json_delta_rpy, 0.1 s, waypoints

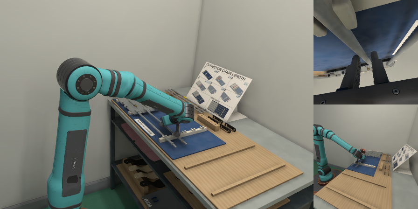R 505 437 49, -30 71 -64, -92 -39 0, 20. Camera 266 -774 705, 14 90 -40, 99 -13 7

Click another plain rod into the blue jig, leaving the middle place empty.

{"arm": {"position": {"x": 4.5, "y": -7.4, "z": 22.4}, "rotation": {"roll": -0.1, "pitch": -0.2, "yaw": 0.1}}}
